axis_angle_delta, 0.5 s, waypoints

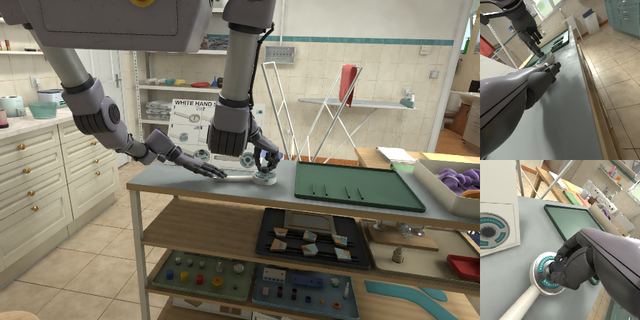R 479 -305 61, 1 1 -100, 37 -93 0, 22, tips 14 28 124, 22 64 125, 5 65 125, -12 43 56, -28 40 51. L 437 -58 -9, -5 -21 -98, -12 97 -21, 30, tips 55 -104 74, 30 -143 97, 5 -154 102, -20 -144 98, -44 -120 88. Base. Camera -590 -206 459, 94 0 -33, 1 -100 3

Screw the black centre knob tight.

right position: -0.1 -0.2 -0.1; rotation: 0.00 0.01 -1.00 61.9; gripper: 0.6; thumb: 0.3 2.3 -0.8; index: -0.1 -1.2 -0.4; middle: 0.0 -1.0 -0.4; ring: 0.0 -0.1 0.0; little: 0.0 0.0 0.0
left position: -0.3 0.3 -0.6; rotation: 0.95 0.30 -0.06 1.9; gripper: 1.4; thumb: 0.0 0.0 0.0; index: 0.0 0.0 0.0; middle: -0.1 1.4 1.3; ring: 0.0 0.0 0.0; little: 0.0 -0.2 -0.3
base: 0.0 0.0 0.0
